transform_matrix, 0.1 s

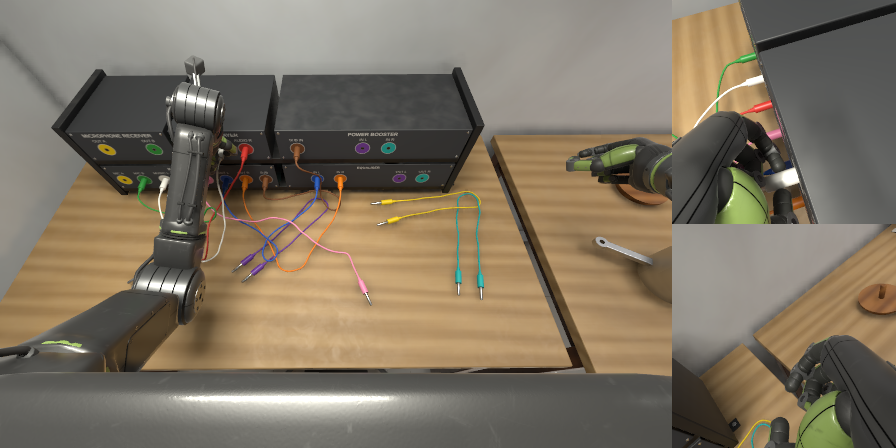R 465 -429 260, 54 52 -67, 56 -81 -18, 14, tips 17 27 106, 17 68 108, 6 44 74, -10 40 66, -22 39 59. L 570 257 160, 44 -29 -85, 4 -94 34, 7, tips 14 -32 105, 18 -62 108, 6 -45 63, -10 -43 56, -22 -42 51. Base. Head 0 58. Camera 91 -2 640, 52 0 -85, 0 -100 0
right matrix: 0.635 0.556 0.536 0.465 0.274 -0.811 0.516 -0.429 0.722 -0.181 -0.668 0.260; gripper: 0.014; thumb: 0.017 0.027 0.106; index: 0.017 0.068 0.108; middle: 0.006 0.044 0.074; ring: -0.010 0.040 0.066; little: -0.022 0.039 0.059
left matrix: 0.898 0.043 0.437 0.570 0.186 -0.939 -0.290 0.257 0.398 0.342 -0.851 0.160; gripper: 0.007; thumb: 0.014 -0.032 0.105; index: 0.018 -0.062 0.108; middle: 0.006 -0.045 0.063; ring: -0.010 -0.043 0.056; little: -0.022 -0.042 0.051
base: 0.000 0.000 0.000
head: 0.002 1.017

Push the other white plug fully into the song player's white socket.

right matrix: 0.635 0.556 0.536 0.464 0.274 -0.811 0.516 -0.429 0.722 -0.181 -0.668 0.261; thumb: 0.017 0.026 0.106; little: -0.022 0.040 0.058
left matrix: 0.899 0.041 0.437 0.567 0.185 -0.938 -0.292 0.257 0.398 0.344 -0.851 0.163; gripper: 0.018; thumb: 0.017 -0.025 0.107; index: 0.017 -0.069 0.108; middle: 0.006 -0.045 0.070; ring: -0.010 -0.042 0.061; little: -0.021 -0.040 0.057
